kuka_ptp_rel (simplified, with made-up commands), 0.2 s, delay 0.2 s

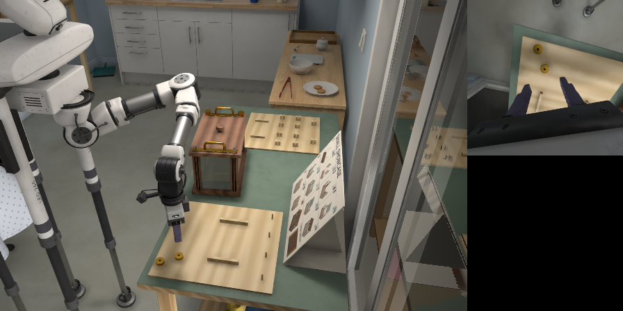R joints -35 104 97 123 82 77 -114, 604 -173 129, 0 1 -100, -46 89 0, 57. Torso joints 650. Base. Camera 966 -986 965, -18 82 -55, 98 21 -1

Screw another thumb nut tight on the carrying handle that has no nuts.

PTP_REL {A1 0.05, A2 -0.32, A3 0.58, A4 -0.05, A5 0.57, A6 -0.31, A7 -0.03}
